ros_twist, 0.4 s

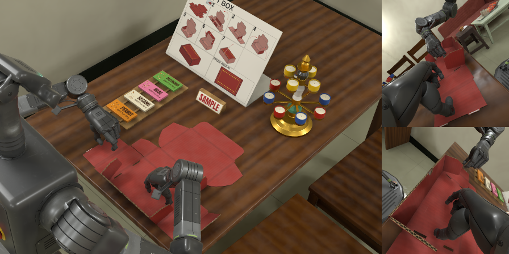R 401 -44 17, 1 -1 -100, -2 100 -1, 47, tips 15 4 124, 15 89 125, 6 43 74, -10 40 66, -22 39 60. L 401 204 39, 1 -34 -94, -3 94 -34, 32, tips 16 -14 110, 16 -79 112, 6 -44 74, -10 -40 66, -21 -39 59. Base. Camera -335 -858 1468, 51 48 -72, 72 -69 5

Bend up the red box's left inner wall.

right_twist: {linear: {x: 0.000, y: 0.000, z: 0.000}, angular: {x: 0.00, y: 0.00, z: 0.00}}
right_gripper: {position: 0.031}
right_thumb: {thumb_x: 0.000, thumb_y: 0.000, thumb_z: 0.000}
right_index: {index_x: -0.001, index_y: -0.003, index_z: 0.000}
right_middle: {middle_x: 0.000, middle_y: 0.000, middle_z: 0.000}
right_ring: {ring_x: 0.000, ring_y: 0.000, ring_z: 0.000}
right_little: {little_x: 0.000, little_y: 0.000, little_z: 0.000}
left_twist: {linear: {x: -0.004, y: 0.064, z: -0.039}, angular: {x: 0.14, y: -0.01, z: 0.01}}
left_gripper: {position: 0.026}
left_thumb: {thumb_x: 0.000, thumb_y: -0.008, thumb_z: -0.002}
left_index: {index_x: 0.001, index_y: 0.006, index_z: -0.002}
left_middle: {middle_x: 0.000, middle_y: 0.000, middle_z: 0.000}
left_ring: {ring_x: 0.000, ring_y: 0.000, ring_z: -0.003}
left_little: {little_x: 0.000, little_y: 0.000, little_z: 0.000}
cmd_vel: {linear: {x: 0.000, y: 0.000}, angular: {z: 0.000}}
